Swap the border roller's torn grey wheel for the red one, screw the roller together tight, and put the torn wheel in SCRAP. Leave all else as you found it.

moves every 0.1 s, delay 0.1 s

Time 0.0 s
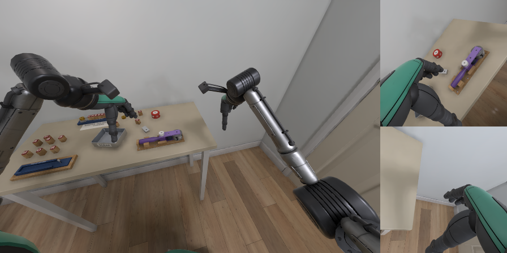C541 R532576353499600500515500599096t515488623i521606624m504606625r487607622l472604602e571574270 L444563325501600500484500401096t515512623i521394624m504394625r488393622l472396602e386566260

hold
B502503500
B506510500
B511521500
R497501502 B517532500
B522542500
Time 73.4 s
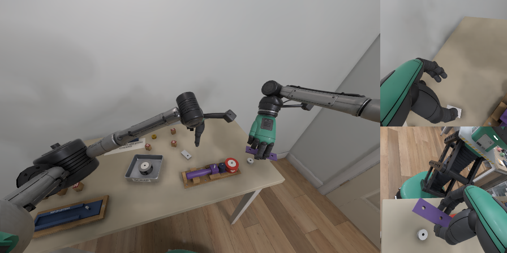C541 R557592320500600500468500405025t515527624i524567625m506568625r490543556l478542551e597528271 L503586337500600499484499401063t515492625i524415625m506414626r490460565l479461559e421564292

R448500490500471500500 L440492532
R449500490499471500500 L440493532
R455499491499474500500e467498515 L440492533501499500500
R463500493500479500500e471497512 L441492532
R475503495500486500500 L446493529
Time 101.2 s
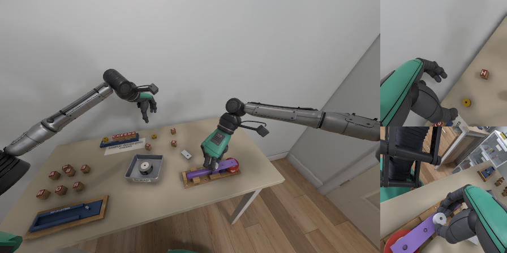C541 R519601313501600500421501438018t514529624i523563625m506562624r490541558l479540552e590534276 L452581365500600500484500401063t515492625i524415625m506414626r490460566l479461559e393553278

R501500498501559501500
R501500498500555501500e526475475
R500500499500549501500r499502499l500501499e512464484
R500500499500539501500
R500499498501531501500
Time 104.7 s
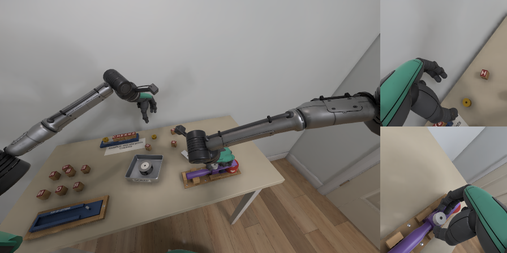C541 R518601313500600500569500572031t515524624i524570626m507570625r490540565l478540558e574517281 L452581365500600500484500401063t515492625i524415625m506414626r490460566l479461559e393553278

R501499499500441501500l501500501e543486475
R501499499500441500500
R501499499500442501500
R501500499500446501500e540511473
R501500500500451501500e529510478 Le500502500
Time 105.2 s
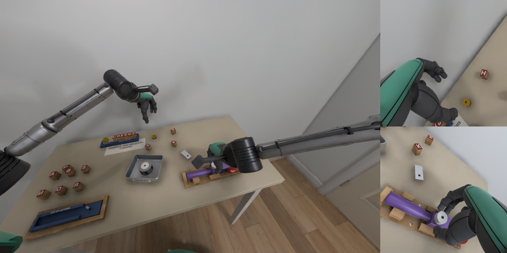C541 R518601313501600500471500596031t515524624i524570626m507570625r490540566l479540559e595511269 L452581365500600500484500401063t515492625i524415625m506414626r490460566l479461559e393553279

R501501501500458501500e516505486 Le500501500
R501499502500464501500
R501498502500470501500e497492499
R500498503501474501500e505510499
R500500502500473501500e512534499
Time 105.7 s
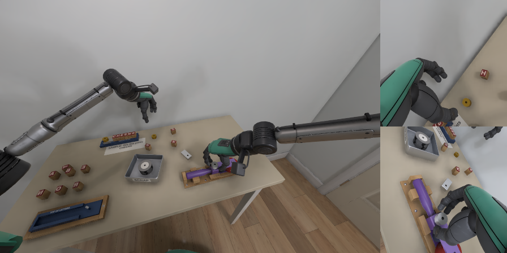C541 R518601313500600500415500553031t515524624i524570626m507570625r490540566l479540559e603512262 L452580365500600500484500401063t515492625i524415625m506414626r490460566l479461559e393553278

R502501501500469500500
R502502499500461500500e504544504
R500501499500453500500
R500500500499447500500
R499500500500443500500
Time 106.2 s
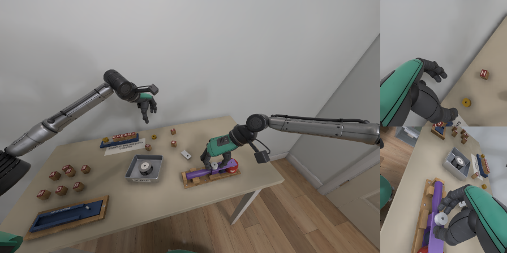C541 R519602313501600500400500493031t515524624i524570626m507570625r490540566l479540559e604529264 L452581365500600500484500401063t515492625i524415625m506414626r490460566l479461559e393553279

R499499500500441501500e460513531
R499500500500440500500
R499499501500440500500e451502528
R499500500500440499500e450495524
R500499501501440499500
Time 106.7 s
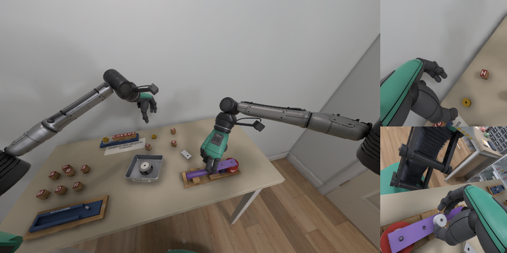C541 R518601313498600499456499410031t515524624i524570626m507570625r490540566l479540559e585536278 L452581365500600500484500401063t515492625i524415625m506414626r490460566l479461559e393553278

R500499501501440499500e457491514
R500499501501445498500i500494500m500496500
R500499501501455498500
R500500501501469499500i500494499m500496500e485492503
R501500501501485499500i500495499m500496500
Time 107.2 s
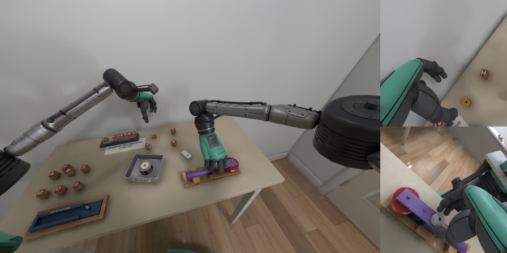C541 R518601313499600499545499411027t515524624i524565626m507567625r490540566l479540559e567533285 L452580365500600500484500401063t515492625i524415625m506414626r490460566l479461559e393553278

Ri500497500m500496500
Ri499500500m500501500
Rt500505499i499499499m500500499r500500499
Rt501509498i499497499m500498499r500500497l500500498
Rt501512497i499495498m499495498
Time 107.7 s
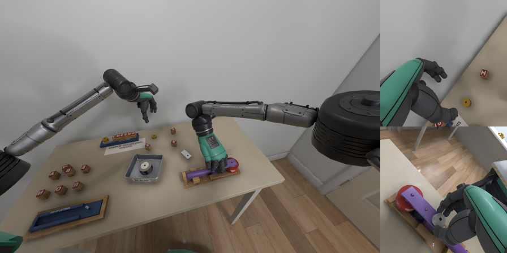C541 R518601313500600499552500414022t515526624i524563625m507564624r490540566l479540559e565531285 L452581365500600500484500401063t515492625i524415625m506414626r490460566l479461559e393553278

R500499500501501500500t500506499i499497499m500498500r500500497l500500497
R500499499501513500500t500506499i499495499m500498500r500500497
R500499499500528500500r500500497l501501498
R500500500500544500500m500497499r500500497l501501498e519507496
R501501500500554500500t501507499i500494499r500500497l500501498
